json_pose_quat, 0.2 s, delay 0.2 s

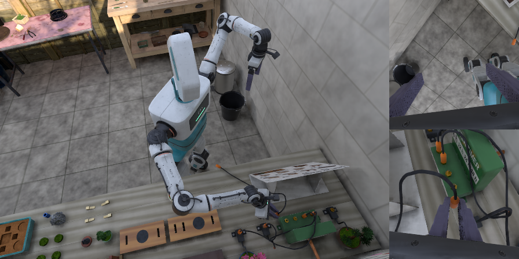R 674 -207 129, 57 15 -80, 23 -97 -2, 17. L 308 313 442, 0 0 -100, 0 -100 0, 128. Base. Camera 495 -592 1273, -31 47 -83, 87 48 -6
{"right": {"position": [0.674, -0.207, 0.129], "rotation": [0.046, -0.943, -0.109, -0.310], "gripper": 0.017}, "left": {"position": [0.308, 0.313, 0.442], "rotation": [0.000, -1.000, 0.000, -0.001], "gripper": 0.128}, "base": [0.000, 0.000, 0.000]}

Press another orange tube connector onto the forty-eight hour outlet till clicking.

{"right": {"position": [0.731, -0.188, 0.095], "rotation": [0.042, -0.934, -0.112, -0.337], "gripper": 0.000}, "left": {"position": [0.308, 0.314, 0.442], "rotation": [0.000, -1.000, 0.000, 0.000]}}
